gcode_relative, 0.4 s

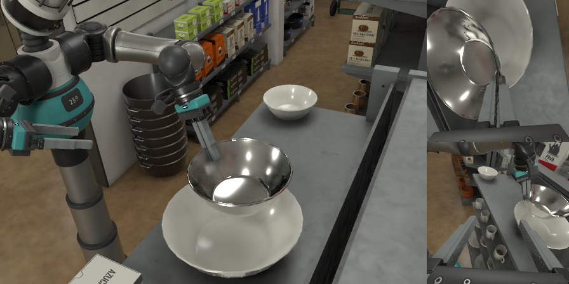R 284 -175 254, 44 78 -44, 89 -43 13, 80. L 519 -17 166, 44 -16 -88, -86 19 -47, 3. Camera 937 -684 749, -43 70 -57, 87 48 -8

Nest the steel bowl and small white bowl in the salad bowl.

T2 G91 G1 X8.9 Y-31.6 Z-69.1 A-0.2 B-0.3 C-3.5 S0.3
